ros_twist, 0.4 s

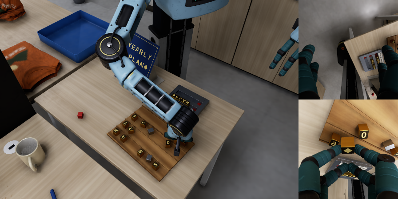R 416 -290 75, -35 24 -91, -63 -77 4, 16, tips 19 -17 130, 19 16 131, -19 5 127, -19 -6 127. L 511 38 360, 0 0 -100, 0 -100 0, 112, tips 19 66 131, 19 -66 131, -19 -66 131, -19 66 131. Base. Camera 811 -627 836, -59 32 -75, 48 88 0

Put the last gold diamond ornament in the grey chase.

right_twist: {linear: {x: -0.165, y: 0.182, z: 0.000}, angular: {x: -0.14, y: 0.03, z: 1.32}}
right_gripper: {position: 0.001}
right_thumb: {thumb_x: 0.000, thumb_y: 0.000, thumb_z: 0.000}
right_index: {index_x: 0.000, index_y: 0.000, index_z: 0.000}
right_middle: {middle_x: 0.000, middle_y: 0.000, middle_z: 0.000}
right_ring: {ring_x: 0.000, ring_y: 0.000, ring_z: 0.000}
left_twist: {linear: {x: 0.000, y: 0.000, z: 0.000}, angular: {x: 0.00, y: 0.00, z: 0.00}}
left_gripper: {position: 0.112}
left_thumb: {thumb_x: 0.000, thumb_y: 0.000, thumb_z: 0.000}
left_index: {index_x: 0.000, index_y: 0.000, index_z: 0.000}
left_middle: {middle_x: 0.000, middle_y: 0.000, middle_z: 0.000}
left_ring: {ring_x: 0.000, ring_y: 0.000, ring_z: 0.000}
cmd_vel: {linear: {x: 0.000, y: 0.000}, angular: {z: 0.000}}
